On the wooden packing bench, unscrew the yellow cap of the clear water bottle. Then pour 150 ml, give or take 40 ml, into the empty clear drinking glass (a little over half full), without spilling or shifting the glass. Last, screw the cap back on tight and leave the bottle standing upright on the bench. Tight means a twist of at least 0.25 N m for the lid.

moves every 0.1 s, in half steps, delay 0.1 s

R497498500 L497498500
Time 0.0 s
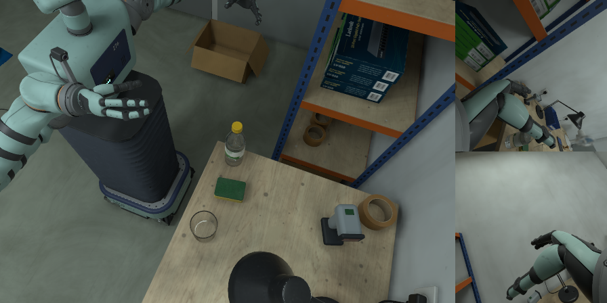C562 R465613342594509533534460415081t513490603i518589604m503590605e371652299 L518647445486488402407469517081t513510603i518411604m503411605e472690542

Rt500499500i500502500
Rt500493497i500508496m500505498
Rt499487493i500515491m500512493
Rt500483489i500518488m500516490
Rt499486489i500515489m500515489
Ri500512490m500511491
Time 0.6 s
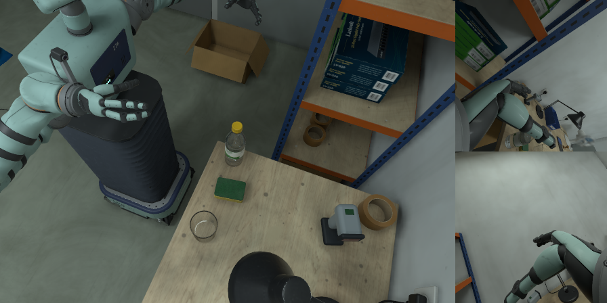C562 R465613342594509533534460415081t512481599i518597601m503597601e371652299 L518647445486488402407469517081t513510603i518411604m503411605e472690542

Ri500508492
Rt501498497i500506493
hold
Rt501499499
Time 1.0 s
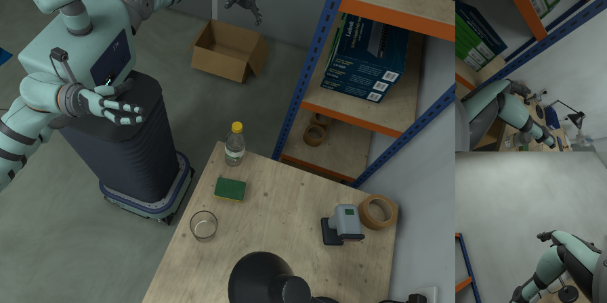C562 R465613342594509533534460415081t512470590i517611592m503611591e371652299 L518647445486488402407469517081t513510603i518411604m503411605e472690542

R499498501i500499500
R511506506504496502500 L497496497500504494500
R527514513510490505500i500498501 L497496489500508486500t500499500i500501500m500501500
R531518515511488506500 L498498486500508483500t500496501i500503501
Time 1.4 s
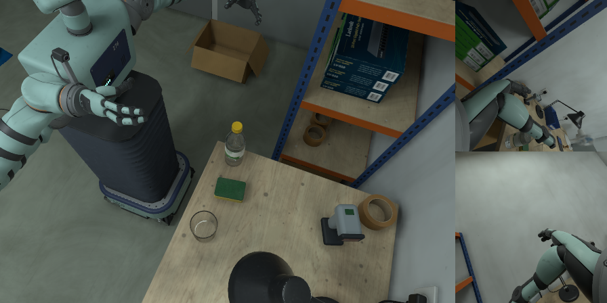C562 R466614342593509534535462415081t513469589i518611590m503611591e371650299 L518646444485489402406470518081t513510603i518411604m503411605e472690541

R529518514511488506500 L496498487500508486500t500499500i500501500
R527518513511490506500e500464511 L496498490500510486500
R525518512513490505500e521488499 L496496490500510486500t500500501i500501500m500502500
R534534515514488506500e563542473 L496498484501510480500t500500501i500500501
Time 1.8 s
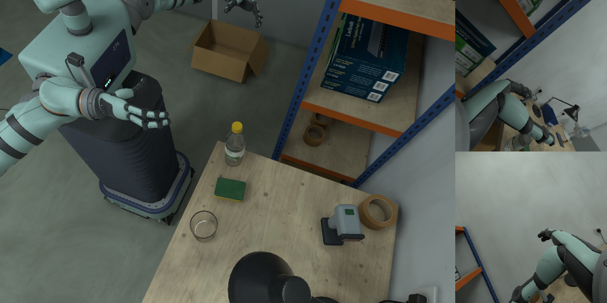C562 R474619345590510543544471415081t513469589i518610590m503611591e370642302 L518647441477491403405481525081t513508604i518413605m503411605e475694537

R546562520517484509500e600598460 L496498476501514475500t500498501i500501501m500502500
R550582521518482510500e604626470 L498498472501518472500t500499500e517516481
R543590517515484507500t500500501m500499501e585640491 L497496470501520469500i500501500e528526454
R531592515513488505500t500502502i500499501e565652510 L494494473502518468500t500498501m500501500e531534440
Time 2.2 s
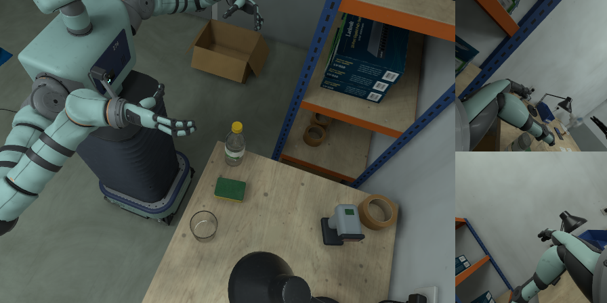C562 R482629349585509553553482417081t513469589i518610590m503611591e388660295 L517647437467496406406496533081t513508604i518413605m503413605e479698532

R524594513511490506500t500504503i500497502m500498501e547658530 L492496474501518469500t500491502i500504501m500503500
R521596513510492505500t500501500i500499500m500499500e530658546 L491496476501520469500t500499500i500502500m500501500
R520598509508494503500t500505503i500497502m500497501e504636554 L492496474501518469500t500492501i500507501m500504500
R517598506506494503500t500500501i500499501m500498502 L495498472501518469500t500501499i500500499m500502500
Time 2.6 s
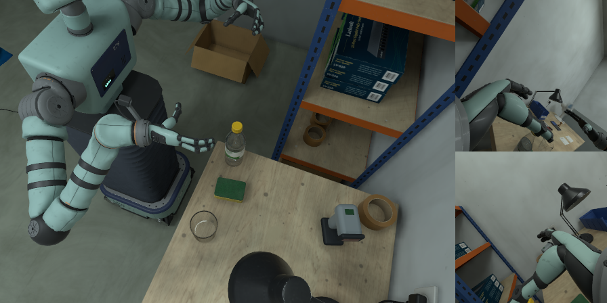C562 R490654353578507562562494422081t513471591i518608591m503609592e399694301 L516647430452508413415520548075t513503605i518417606m503415605e486703519

R511598506506496503500t500503503m500499501 L495496472501518469500t500497501i500501500m500502500
R507598504504498502500t500509506i500494504m500497502 L492496472501518469500t500492501i500505501m500504500
R504596504504498502500t500502502i500497503m500496503 L491496473501518469500t500503499i500501500m500501500
R503582503t500501501i500497503m500496504e462538530 L494496473502518468500t500498500i500504500m500503500
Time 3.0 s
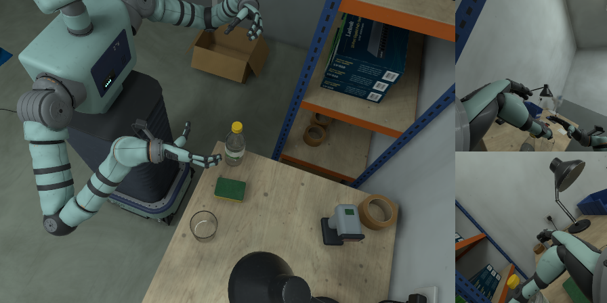C562 R493676354576505564565498424081t513475594i517606593m503607593e391714312 L515647424444521420430539560068t513500606i518420606m504418605e491704509

R503564503501498501500t501500500i500499501m500499501e471522519 L494498473504518469500t500505498i500498499m499500500
R501538501t500512506i500491504m500496502e484514512 L494496473502518470500t500501500i500499500m500502500
R499512501t500499499i500499500m500499500e494506506 L492496472501518469500t500493500i500504500m500504500
R499500501t500504502i500496503m500497502 L492496472501518469500t500501500i500499500m501500500
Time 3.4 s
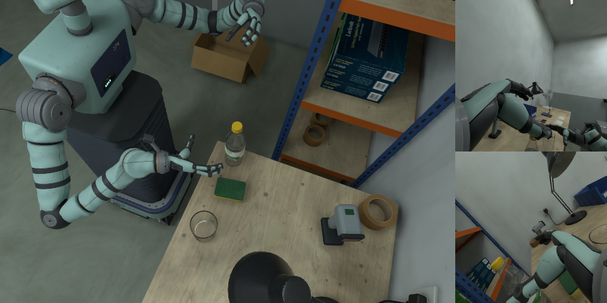C562 R494690355575505565566500425081t513477596i517602595m503604596e385721317 L513648419440535428448551568067t513500605i518422606m503420605e497701499

Rt500493497i500505498m500502500 L492496472501518469500t500495500i500504500m500502500
Rt500502501i500499501m500499501 L494496473501518469500t500503499i500499500m500499500
Rt500495497i500503498m500501499 L491496473501518469500t500499500i500502500m500502500
Rm500501500 L491496473502518468500t500491500i500506500m500505500
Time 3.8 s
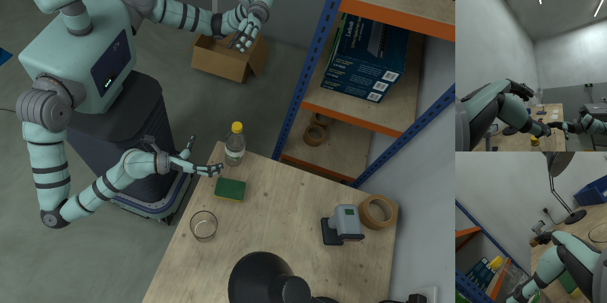C562 R494691355575505565566500424081t513479597i517601597m503603597e385721317 L512648412441551438475561575062t513497605i518424606m503422605e501696490

L491496473502518468500t500501500i500499500m500501500
L491496473501518469500t500494500i500504500m500503500
L491496473501518469500t500505499i500498499m500499500
L491496473501518469500i500498499m500501500
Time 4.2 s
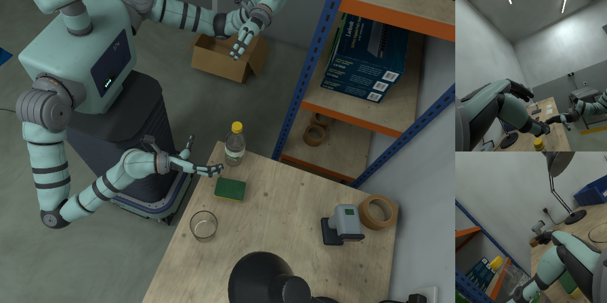C562 R494691355575505565566500424081t513476595i517602596m503604597e385721317 L511649405447566447502564577057t513495605i518425606m504425605e504689482

L491496473502518468500t500497500i500502500m500503500
L491496473502518468500t500499500i500501500m500501500
L489496474501518469500t500496500i500504500m500501500
L489496474501518469500t500492500i500507500m500503500
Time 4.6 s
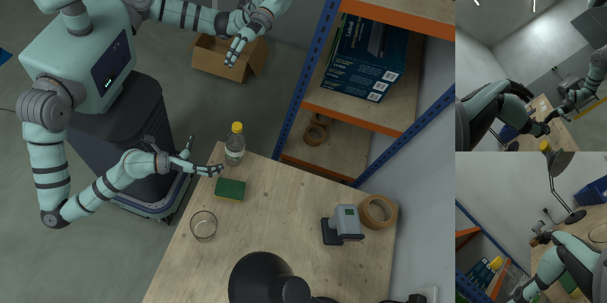C562 R494691355575505565566500424081t513476595i517602596m503604597e385721317 L510649399457578455528559576055t513494605i518427605m504427605e506681474

L489496474501518469500t500500499i500502500m500501500
L489496474501518469500t500496500i500503500m500503500
L489498474501518469500t500502500i500498500m500501500e497470462
L491498476502516468500i500498500e495470460
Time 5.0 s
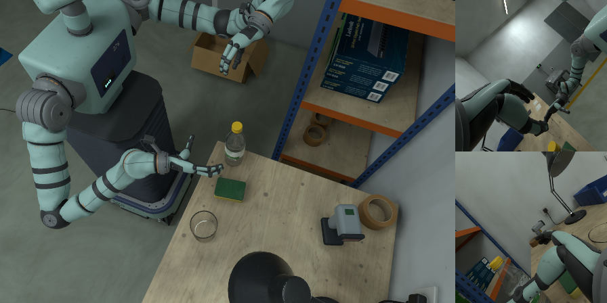C562 R494691355575505565566500424081t513476595i517602596m503604597e385721317 L508649393471587461552549570049t513491605i518431605m504428605e506673467

L489498474502516468500t500501500i500499500m500501500
L489496474501518469500
L491498476501518472500
L492498480501514475500t500498500i500502500m500501500
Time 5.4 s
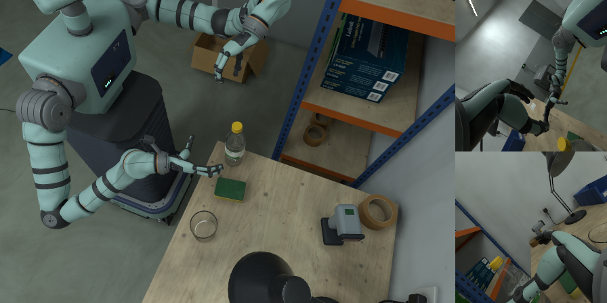C562 R494691355575505565566500424081t513476595i517602596m503604597e385721317 L507649388486592465569535563049t513492605i518430605m504429605e505667459

L493498487499512479500t500499500i500501500
L494496494500508486500
hold
hold
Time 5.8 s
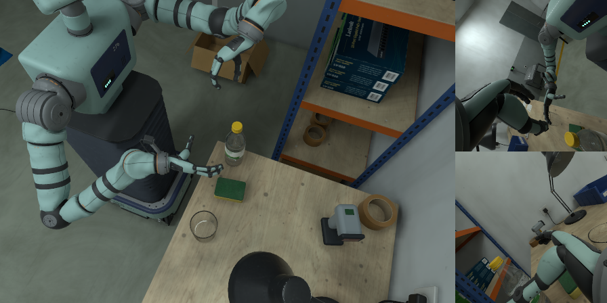C562 R494691354575505566566500425081t513476595i517602596m503604597e385721317 L506650383499594466581521554047t513491605i518431605m504430605e504662454

hold
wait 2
R498494504 L497496506
hold
R498494504
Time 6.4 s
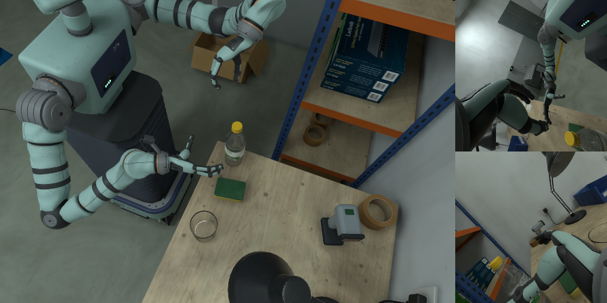C562 R494691355575505565566500425081t513476595i517602596m503604597e385721317 L506649383499594466581520554047t513491605i518431605m504430605e504662454

R497496503 L497496503
hold
R500498503
R510512510
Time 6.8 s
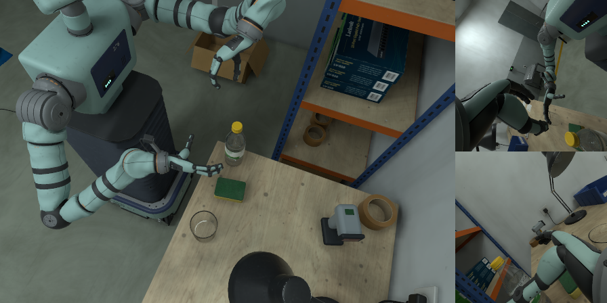C562 R494691355575505566566500425081t513476595i517602596m503604597e385721317 L506649383499594466581520554047t513491605i518431605m504430605e504662454

R519530520500498500500
R529544528
R536554532
R540552536
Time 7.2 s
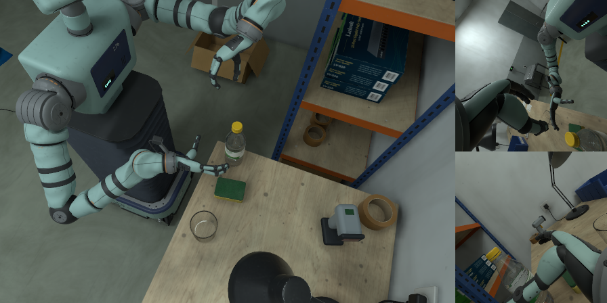C562 R499699359575505566566500425081t513476595i517602596m503604597e387726322 L506649383499594466581520554047t513491605i518431605m504430605e504662454

R541544538
R540530536
R537518536e542512529
R536508535
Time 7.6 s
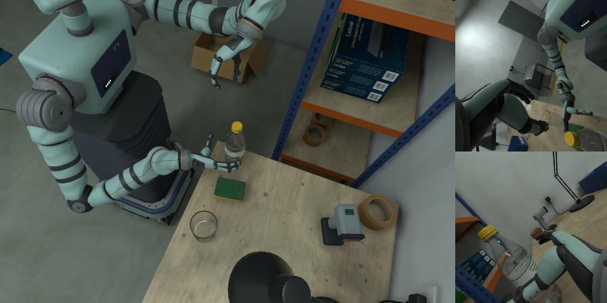C562 R509708367575505566566500425081t513476595i517602596m503604597e394733333 L506649383499594466581520554047t513491605i518431605m504430605e504662454

R534502533
R532498533499500501500
R529498530
R518498519
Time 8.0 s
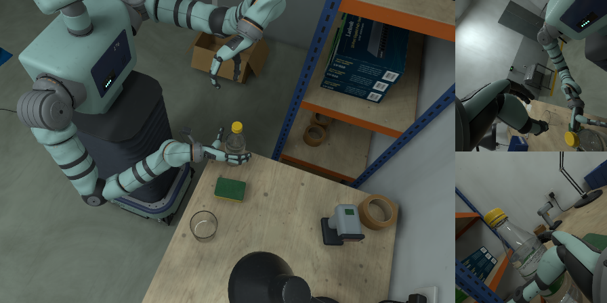C562 R516709373575505566566500425081t513476595i517602596m503604597e403734339 L506649383499594466581520554047t513491605i518431605m504430605e504662454

hold
hold
hold
hold
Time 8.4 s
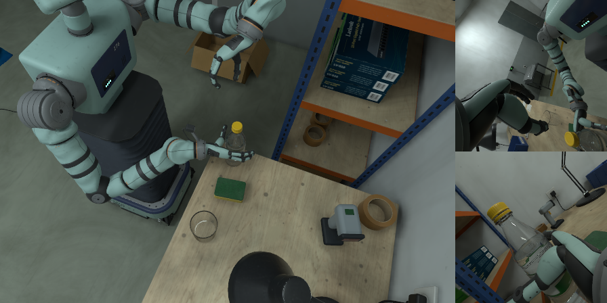C562 R519709376575506566566500425081t513476595i517602596m503604597e406735341 L506649383499594466581520554047t513491605i518431605m504430605e504662454

hold
hold
R497498500
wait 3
Rt500504503i500496503m500494504
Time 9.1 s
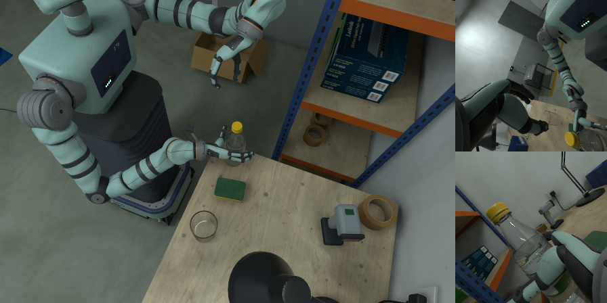C562 R518710375575506566566500425081t513476595i517602596m503604597e406735341 L506649383499594466581520554047t513491605i518431605m504430605e504662454

Rt500505503
Ri500496503m500494504
Ri500495503m500494503
Rt500501501i500495503m500494503
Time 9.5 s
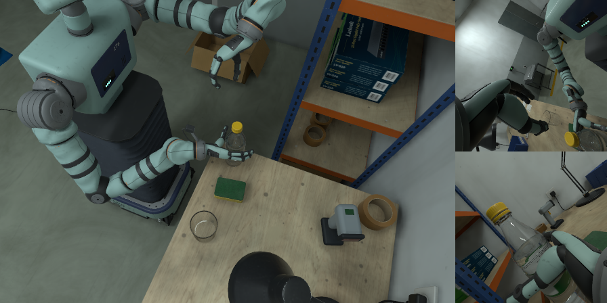C562 R518710375575506566566500425081t513480598i517598599m503597601e406735341 L506649383499594466581520554047t513491605i518431605m504430605e504662454

Rt500501501i500495503m500494503
Rt500502502i500496503m500495503
Rt500503502i500496503m500495502
Rt500504502i500494503m500495501
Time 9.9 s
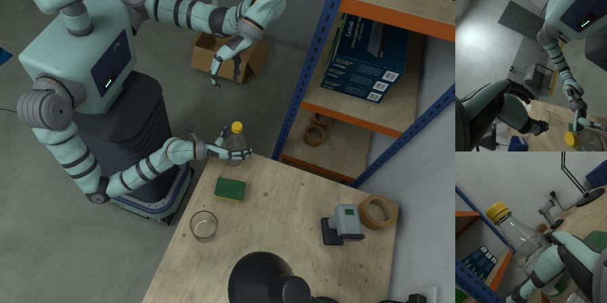C562 R518710375575506566566500425081t513482600i517594602m503591605e406735341 L506649383499594466581520554047t513491605i518431605m504430605e504662454

Rt500507503i500498501m500495500
Rt500506503m500496500
Rt500505502m500495500
Rt500505502m500495500
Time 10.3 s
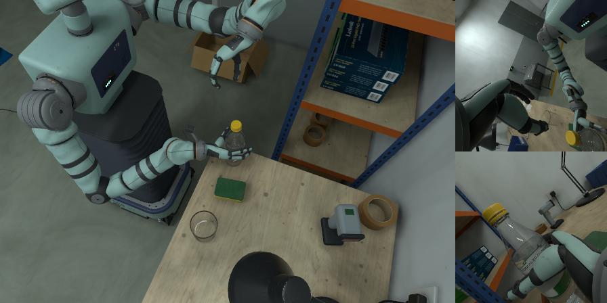C562 R518710375575506566566500425081t513488603i517591603m503585605e406734341 L506649383499594466581520554047t513491605i518431605m504430605e504662454

Rt500505502m500495500
Rt500502501m500495500
Rm500495500
Rm500495500
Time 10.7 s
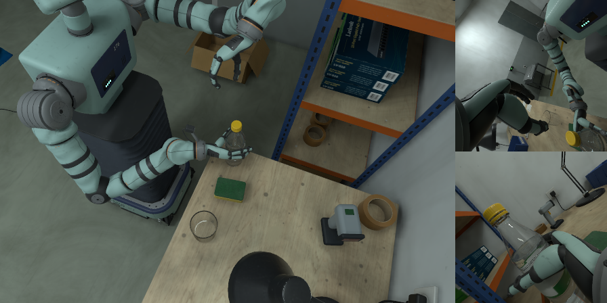C562 R518710375575506566566500425080t513492604i517592603m504579605e406734341 L506649383499594466581520554047t513491605i518431605m504430605e504662454

Rm500495500
Rm500495500
Rm500495500
Rm500495500
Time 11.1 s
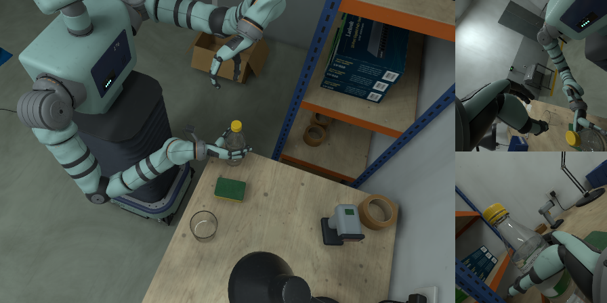C562 R518710375575506566566500425078t513492604i517592603m504573605e406734341 L506649383499594466581520554047t513491605i518431605m504430605e504662454

Rm500495500
Rm500495500
Rm500495500
Rm500495500
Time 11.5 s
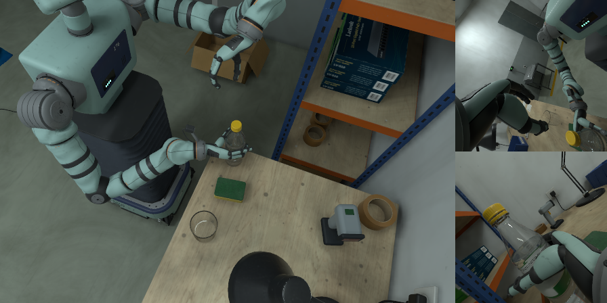C562 R518710375575506566566500425075t513492604i517592603m504567605e406734341 L506649383499594466581520554047t513491605i518431605m504430605e504662454

Rt500507502i500495502m500498500
Rt500523503i500485504m500494498
Rt501538501i500475505m500489497
R500496503t501541497i499474503m500486495
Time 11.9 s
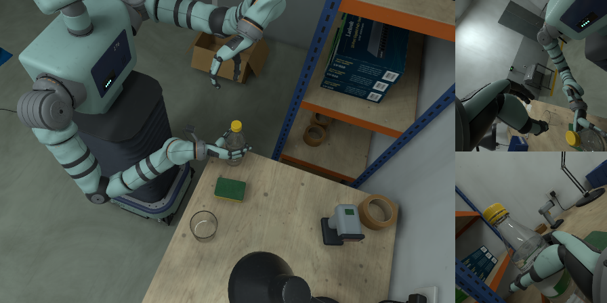C562 R518710375575506566566500425067t513497605i517587605m504565606e406735341 L506649383499594466581520554047t513491605i518431605m504430605e504662454

Ri499477502m500483494
Rt501532494m500483494
Rt501529495m501483494
hold
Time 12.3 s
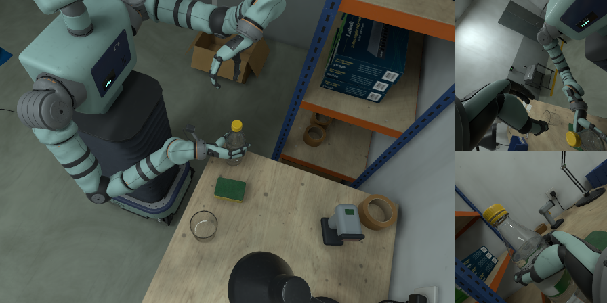C562 R519710376575505566566500425046t513511605i517576607m503562605e406735341 L506649383499594466581520554047t513491605i518431605m504430605e504662454

hold
hold
hold
hold
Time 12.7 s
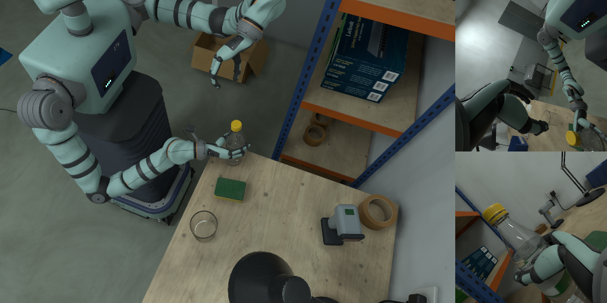C562 R519710376575505566566500425045t513511605i517576607m504561605e406735341 L506649383499594466581520554047t513491605i518431605m504430605e504662454

R500498503
hold
hold
hold
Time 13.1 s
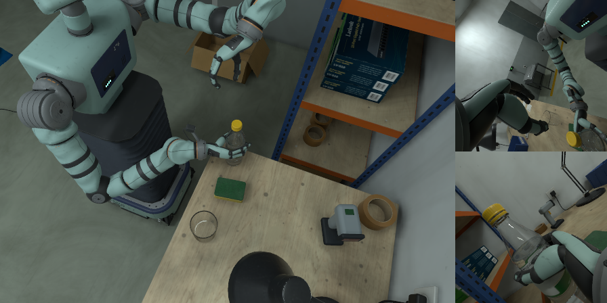C562 R519710376575505566566500425045t513511605i517576607m504561605e406735341 L506649383499594466581520554047t513491605i518431605m504430605e504662454

Rt500526496i500484501m500485495
hold
hold
hold
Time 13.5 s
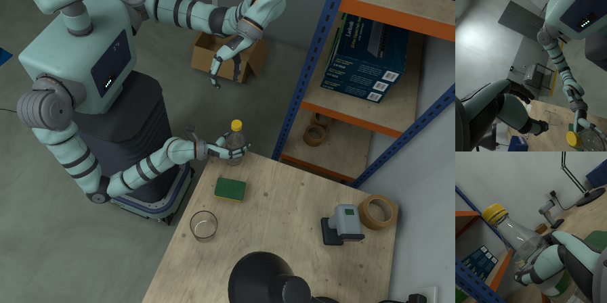C562 R519710376575506566566500425045t513511605i518576607m504561605e406734341 L506649383499594466581520554047t513491605i518431605m504430605e504662454

hold
R500498503
Rm500486496
hold
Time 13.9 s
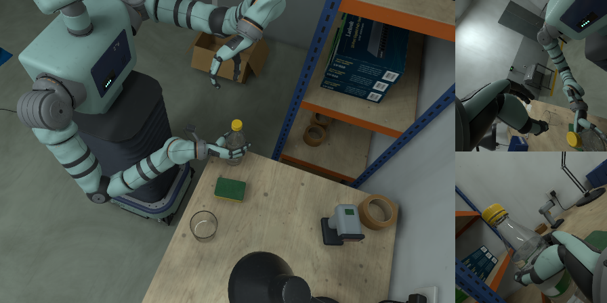C562 R519710376575506566566500425045t513511605i518576607m504561605e406735341 L506649383499594466581520554047t513491605i518431605m504430605e504662454

hold
hold
hold
R500490503
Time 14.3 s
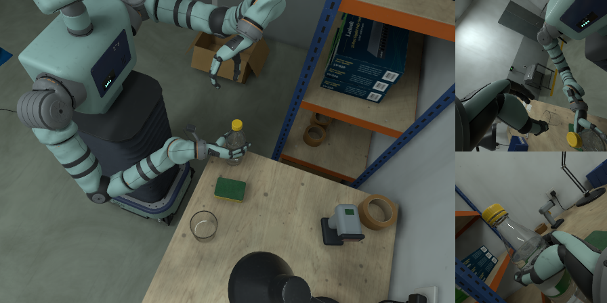C562 R519710376575506566566500425045t513511605i518576607m503561606e406734341 L506649383499594466581520554047t513491605i518431605m504430605e504662454

R500474503
R496452501499500499500 L499506499
R489434497493500498500e523478472 L497526491
R483434491484502498500e519472462 L496542487
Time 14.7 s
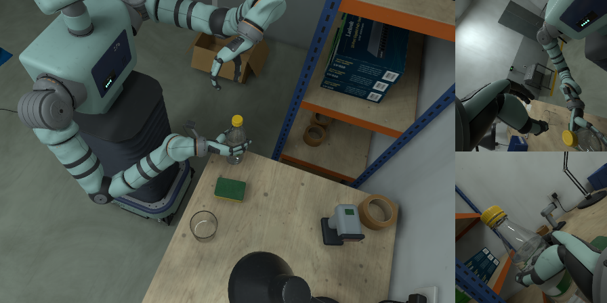C562 R519705376575506566566500425045t511511605i517576607m503561606e408734340 L506650383499594466581520554047t513491605i518431605m504430605e504663454

R475448485476504498500e508476462 L496546484499498501500
R469472482472504496500t504526497i499485501m501487496e492482463 L496536487
R471494484472502496500 L497516494500500500500
R475504485473502498500 L499502501
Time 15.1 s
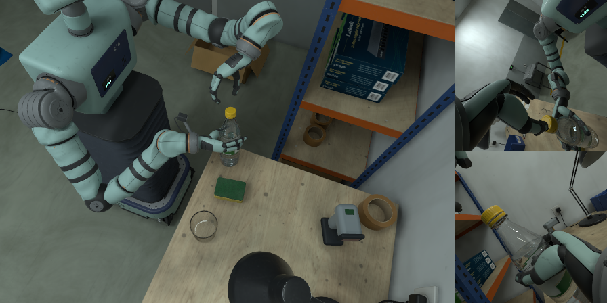C562 R514695372577516562564484425045t511511605i517577607m503561606e409729332 L506660379499594465581521555047t513491605i518431605m504430605e503671453

R481504488479502498500
R486502494487502498500
R493500498
R496496501499500501500
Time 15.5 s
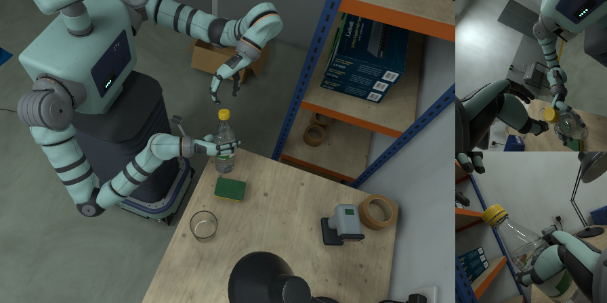C562 R510697369578523558563474427046t512510605i517577607m504561606e405728328 L506660379499594466581521555047t513491605i518431605m504430605e503671453

Ri500485501m500488496
hold
R499496501 L496500501499504499500
L496508498499510496500
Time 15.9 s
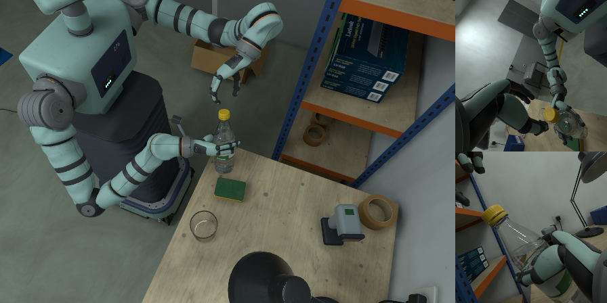C562 R510697369578524558563474427045t512510605i517576607m503561606e404728328 L506660379499594465581521555047t513491605i518431605m504430605e503671453

L496516498499516490500
L494522497498522486500
L493526496496526487500
L493526496496524487500
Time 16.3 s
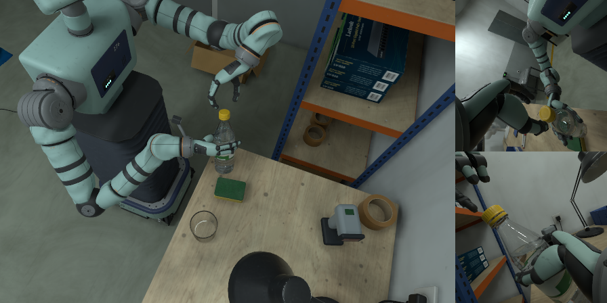C562 R510697369578524558563474427045t512510605i517576607m503561606e404728328 L506664378501593464588516544047t513491605i518431605m504430605e502672451

L496526496497518489500t500496500i500504500m500504500
L497528491500510494500t500492499i500505499m500503499
L499522493500504497500t500499500i500501500m500501500
Rt504527497m501489497 L497510497t500497500i500503500m500502500
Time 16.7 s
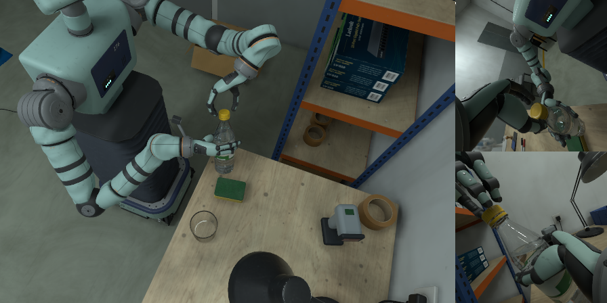C562 R510697369578524558563474427045t512510605i517576607m503561606e404728328 L505672376502593463594510531039t513486604i518435605m504433605e500674448

Lt500501500i500500501
Li500501500
hold
Lt500495500i500505500m500505500
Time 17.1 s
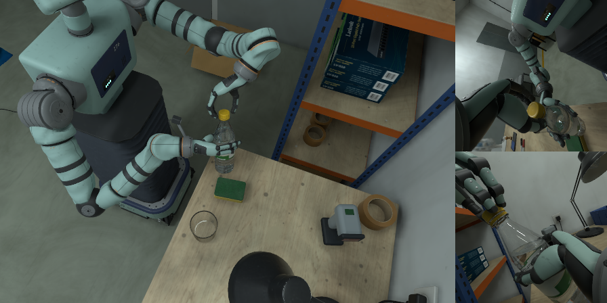C562 R510697369578524558563474427046t513510605i517576607m504561606e404728328 L505673375503593462595510531039t513486604i518435605m504435605e500675448

L500496500500500503500t500495500
L500496500501500504500i500505500m500505500
Lt500496500i500506500m500505500
Lt500496500m500505500
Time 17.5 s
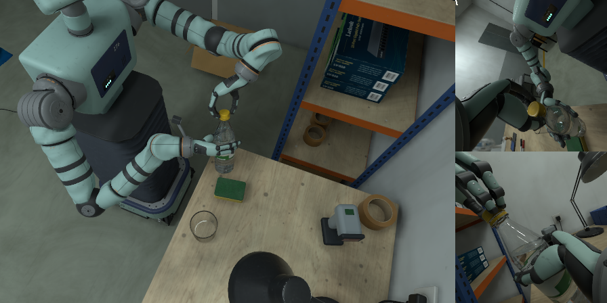C562 R510697369578524558563474427046t513510605i517576607m504561606e404728328 L506673375501593463594511531030t513482605i518440605m504440605e500675448

Lt499496500i500501500
Rt502528496m500490497 Lt500488497i500508498m500503499
L499498501t502476492i499516495m500506497
Lm500507497
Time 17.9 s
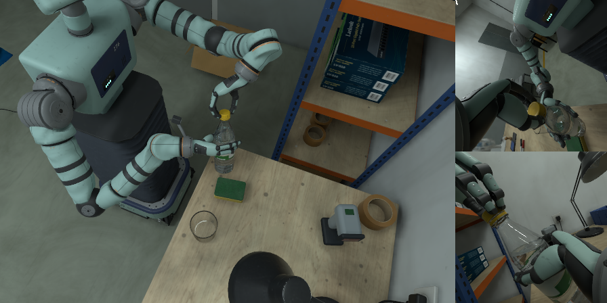C562 R510697369578524558563474427046t513510605i517576607m503561606e404728328 L506673375501593463594511531025t513480605i518442606m504442605e500675448

Lt501485496i499512497m500505498
R497496503497500500500 Lt501486496
Lt501487496i500511496
Lt501488497i500510497
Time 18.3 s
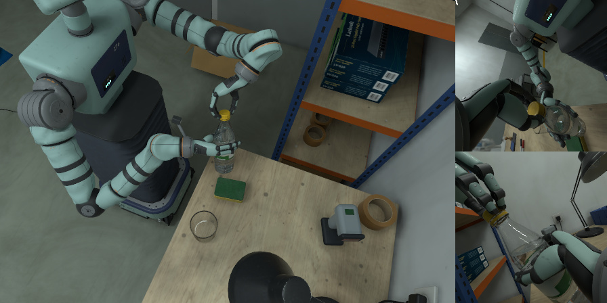C562 R510698369578524558563474427045t514511605i517576607m503561606e404727328 L506673375501593463594511531025t513479604i517442606m503442605e500675447

Lm500504499
Rt501527496i500486501 Lt501485496i499511497m500504499
L497496503501500499500t502476492i499516495m500507498
L499496501504500499500t503470488i499520493m501510496
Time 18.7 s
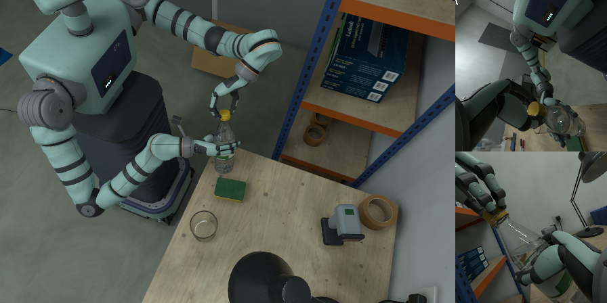C562 R510698369578524558563474427045t514511605i517576607m503561606e404727328 L506673375501593463594511531025t513480604i518443605m503442605e500675447

L500496500t503469487i499521492
L499498501503500500500t503468486i499523491m501512495
Rt500526497 Lt504466485i499525490m500513495
Lt504465483
